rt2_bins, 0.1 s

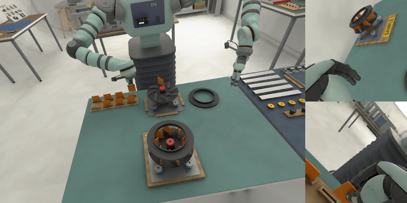R 321 -169 88, 0 0 -100, -100 3 0, 0, tips 13 34 104, 20 45 105, 6 45 105. L 530 330 174, 0 0 -100, -87 50 0, 46, tips 13 -10 104, 20 -68 105, 6 -69 105. Base. Camera 1099 -88 644, -74 3 -67, 13 99 -10

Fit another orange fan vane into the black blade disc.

0 134 143 140 128 129 122 255 128 128 128 128 128 128 128 128 128 128 128 128 128 128 128 109 128 128 128 128 128 128 128 128 128 128 128 128
